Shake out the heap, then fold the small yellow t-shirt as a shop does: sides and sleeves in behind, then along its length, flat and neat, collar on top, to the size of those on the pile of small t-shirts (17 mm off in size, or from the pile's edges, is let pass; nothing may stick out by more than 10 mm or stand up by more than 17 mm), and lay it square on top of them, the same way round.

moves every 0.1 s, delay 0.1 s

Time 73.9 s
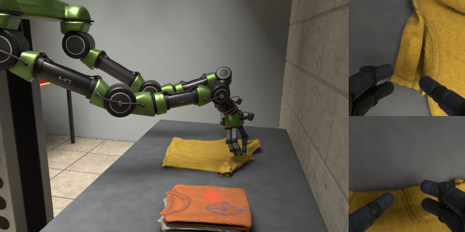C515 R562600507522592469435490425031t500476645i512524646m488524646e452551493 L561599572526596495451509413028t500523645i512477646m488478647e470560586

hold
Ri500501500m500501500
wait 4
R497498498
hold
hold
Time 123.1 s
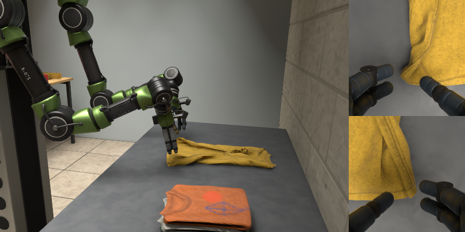C515 R497599507521598494510492401029t500476646i512523647m488523646e405568480 L504599566526597497458509410030t500524646i512477647m488477646e415572583

R500511498m500501501 L500510500i500501500m500501500
R500514498m500499500 L500513499m500501500
R500516498t500501500i500499500 L500515499t500499500
R500517498m500498500 L500517499m500501500
R499517498m500499500 L500517500i500501500m500501500
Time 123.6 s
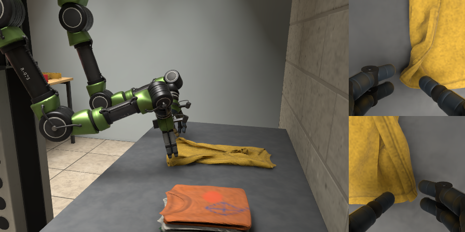C515 R497603507521598494510492401028t500477646i512522647m488522647e404568480 L504603566526597497458509410028t500523646i512478647m488478646e414572583

R500516499m500499500 L500516500
R499515499 L499514500
R500512499 L499511499
R500508499 L499509499
R499505499
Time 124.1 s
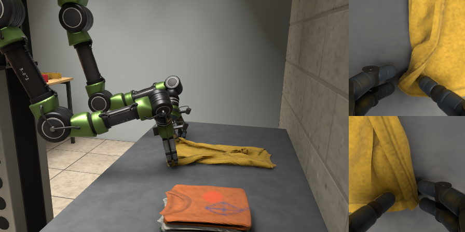C515 R497610506521598494510492401026t500478645i512521647m488521647e403569480 L505609566526597497458509409026t500522645i512479647m488479646e413573583

hold
hold
hold
Rt500503500i500497500m500497500 Lt500497500i500503500m500503500
Rt500503499i500497499m500497499 Lt500497499i500503499m500502500
Rt500507498i500494498m500495498 Lt500498500i500502500m500502500
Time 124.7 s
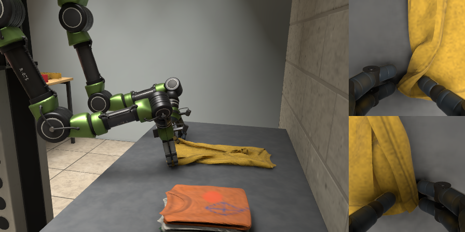C515 R497611506521598494510492401023t500479645i512520647m488520647e403569480 L505611566526597497458509410023t500521645i512481647m488480646e413573583

Rt500508497i500493498m500493498 Lt500497499i500502499
Lt500495499i500504499m500504499
Rt500504499 Lt500493498i500506499m500505499
Ri500498500m500498500 Lt500494498i500505499m500505499
Rt500502500i500498500m500498500 Lt500495498i500505499m500505499
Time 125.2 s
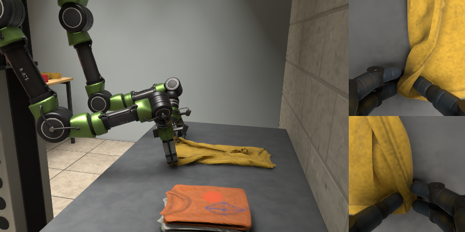C515 R497611506521598494510492401008t500487643i512513645m488513645e403569480 L505611566526597497458509410012t500514644i512486645m488484646e413573583

Rt500503500i500497500m500498500 Lt500496499i500504499m500504499
Rm500497500 Lm500503499
Rt500503500i500497500 Lt500497500i500503500m500503500
Rt500503499i500497499m500497499 Lm500502500
Rt500503499i500497499 Lt500498500i500502500m500502500
Rm500497499 Lt500497499i500503499m500503499
Rm500498500
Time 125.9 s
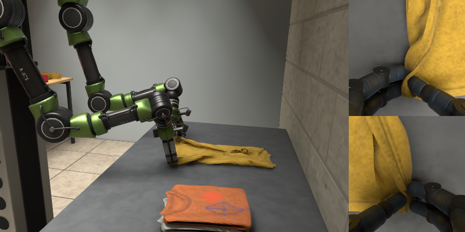C515 R497611506521598494510492401001t500491642i512509645m488509644e403569480 L505611566526597497458509410001t500509643i512491645m488490645e413573583

hold
Ri500498500
Rt500502500
hold
Rt500503499i500498499m500498499
Rt500503499i500497499m500497499
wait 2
R499497501500501499500 L498497499500499500500
R497495502501502499500 L497495499499498500500
R495492504503504499500 L495492497498496501500
R494489506504505499500 L494490495496494501500
R493488508505507498500 L493488493495492502500
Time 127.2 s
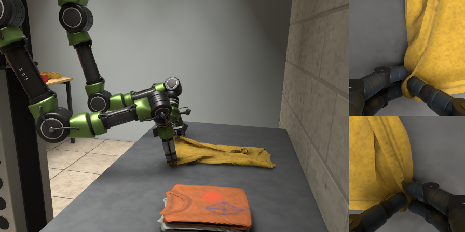C515 R497610507522597495508493401000t500492643i512507645m488508645e401570480 L504610566526597497461508408000t500508642i512492645m488491644e412573583

R492488511505508498500 L492489491494491502500t500498500
R493490513506509498500 L492490489494491502500
R494493516506508498500t500503499 L491493486494490502500m500502500
R496496518506508499500 L492495483495490501500t500497499i500503500
R497497520505507499500 L492497481495490501500
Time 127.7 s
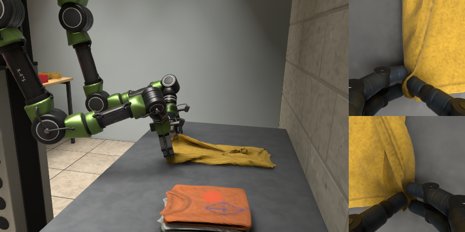C515 R495606511524597499498500400000t500492643i512507645m488508645e398571480 L501606562524597493471500404000t500507643i512492645m488491645e410573583

R497497520505507499500 L493498481495490501500m500503499
R495498517504507499500 L492499484495491501500t500497499i500503499
R491499512 L490500488
R487501508502503500500 L487500493498496500500
R484501506 L484500496i500503499m500503499
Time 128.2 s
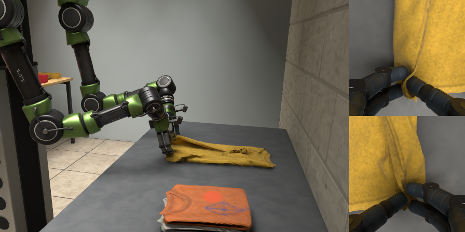C515 R494606518525597503489506401000t500492643i512507645m488508645e395571481 L499606556523597490483494402000t500507643i512493645m488492645e405574583

R481502505 L480501499
R479502505 L478502500
R478502505 L477502501
R479501504 L478501502
R479500503 L478500502
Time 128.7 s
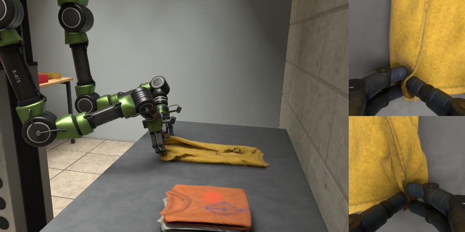C515 R487606521525597503488507401000t500492643i512507645m488508645e389573480 L492606555524597490485493401000t500507643i512493645m488492645e398575583

R479500503 L479499502
R479499503 L479500502
R480499503 L480499502
R480499502 L480500502
R480500502 L480499502
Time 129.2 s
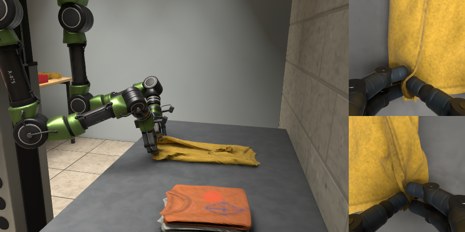C515 R479607522525597503488507401000t500492643i512507645m488508645e382574479 L484607556523597490485493401000t500507643i512493645m488492645e390575583

R480500502 L480500502
R481500502 L481499503
R483499502 L483500503
R486499501 L486499502
R489499501 L489500501
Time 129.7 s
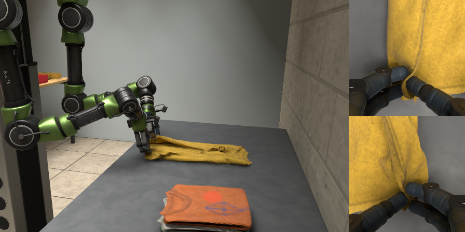C515 R472607523525597503488507401000t500492643i512507645m488508645e376575477 L477606557524597490485493401000t500507643i512493645m488492645e382575584

hold
R496500500
hold
L498499500
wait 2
R499499500501500500500
